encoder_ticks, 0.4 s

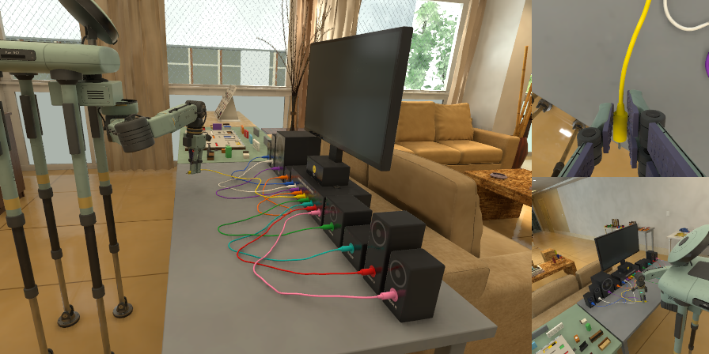R joints 79 95 -75 142 106 -98 -153, 500 -47 79, -5 -4 -100, 60 -80 0, 12. Torso joints 586. Base. Camera 484 -1380 487, 23 92 -32, 97 -23 4
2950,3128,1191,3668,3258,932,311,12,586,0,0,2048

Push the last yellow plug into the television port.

2952,3127,1192,3668,3257,931,310,0,586,4,-26,2048
